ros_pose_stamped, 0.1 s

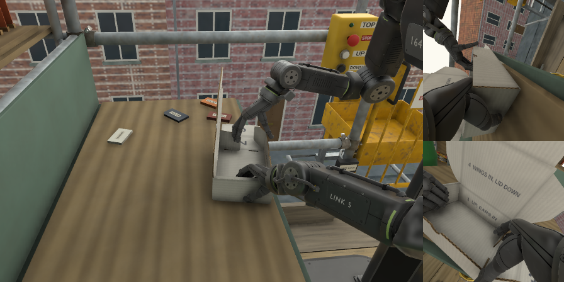R 396 -216 78, -6 26 -96, 100 -6 -8, 81, tips 12 -13 102, 17 87 105, 5 92 105, -11 86 102, -23 85 87. L 454 -24 40, 56 -12 -82, 10 99 -7, 13, tips 10 -25 104, 17 -49 104, 4 -52 105, -11 -54 102, -23 -55 92. Base. Camera 606 507 559, -10 -83 -56, -99 11 1
right_pose: {position: {x: 0.3963, y: -0.2157, z: 0.0783}, orientation: {x: -0.726, y: -0.675, z: -0.067, w: 0.116}}
right_gripper: {position: 0.0806}
right_thumb: {thumb_x: 0.0121, thumb_y: -0.0127, thumb_z: 0.1022}
right_index: {index_x: 0.0173, index_y: 0.0869, index_z: 0.1046}
right_middle: {middle_x: 0.0046, middle_y: 0.0918, middle_z: 0.1045}
right_ring: {ring_x: -0.0113, ring_y: 0.0857, ring_z: 0.1022}
right_little: {little_x: -0.0231, little_y: 0.0848, little_z: 0.0873}
left_pose: {position: {x: 0.4535, y: -0.0238, z: 0.0397}, orientation: {x: 0.038, y: 0.954, z: -0.050, w: 0.294}}
left_gripper: {position: 0.0125}
left_thumb: {thumb_x: 0.0102, thumb_y: -0.0254, thumb_z: 0.1037}
left_index: {index_x: 0.0171, index_y: -0.0487, index_z: 0.1036}
left_middle: {middle_x: 0.0038, middle_y: -0.0524, middle_z: 0.1047}
left_ring: {ring_x: -0.0107, ring_y: -0.0538, ring_z: 0.1022}
left_little: {little_x: -0.0231, little_y: -0.0549, little_z: 0.0916}
base: {forward: 0.0000, left: 0.0000, turn_left: 0.000}

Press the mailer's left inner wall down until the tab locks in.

right_pose: {position: {x: 0.3974, y: -0.2156, z: 0.0766}, orientation: {x: -0.726, y: -0.674, z: -0.067, w: 0.116}}
right_gripper: {position: 0.0803}
right_thumb: {thumb_x: 0.0126, thumb_y: -0.0100, thumb_z: 0.1032}
right_index: {index_x: 0.0172, index_y: 0.0887, index_z: 0.1047}
right_middle: {middle_x: 0.0037, middle_y: 0.0918, middle_z: 0.1045}
right_ring: {ring_x: -0.0101, ring_y: 0.0857, ring_z: 0.1025}
right_little: {little_x: -0.0230, little_y: 0.0848, little_z: 0.0873}
left_pose: {position: {x: 0.4595, y: -0.0229, z: 0.0338}, orientation: {x: 0.039, y: 0.952, z: -0.051, w: 0.299}}
left_gripper: {position: 0.0000}
left_thumb: {thumb_x: 0.0093, thumb_y: -0.0308, thumb_z: 0.1027}
left_index: {index_x: 0.0171, index_y: -0.0486, index_z: 0.1036}
left_middle: {middle_x: 0.0038, middle_y: -0.0521, middle_z: 0.1048}
left_ring: {ring_x: -0.0107, ring_y: -0.0535, ring_z: 0.1022}
left_little: {little_x: -0.0231, little_y: -0.0547, little_z: 0.0915}
base: {forward: 0.0002, left: 0.0001, turn_left: 0.000}
